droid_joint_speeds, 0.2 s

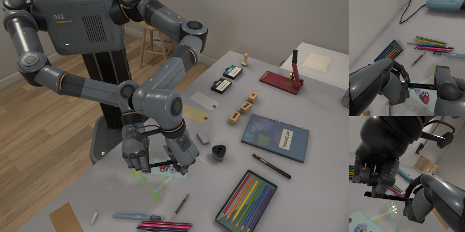R joints 77 -2 -78 57 19 -70 101, 671 219 97, 32 14 -94, 94 -16 30, 0, tips 15 37 106, 25 54 109, 6 45 63, -14 43 57. L joints 63 57 -57 80 67 -91 76, 656 300 93, -33 -22 -92, -65 -65 39, 0, tips 14 -41 107, 24 -54 113, 6 -44 71, -13 -41 63. Torso joints 538. Camera 1054 288 696, -70 4 -72, 10 99 -5

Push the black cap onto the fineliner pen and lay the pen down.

[0.00, 0.00, 0.00, 0.00, 0.00, 0.00, 0.00, 1.00, 0.007, -0.004, 0.002, 0.005, -0.005, -0.005, 0.000, 0.000, 0.000, 0.000, 0.000, 0.000, 0.01, -0.03, 0.00, 0.01, -0.01, -0.02, 0.03, 1.00, 0.005, -0.003, -0.001, 0.000, 0.009, -0.004, 0.000, 0.000, -0.006, 0.000, 0.000, -0.006, 0.000]
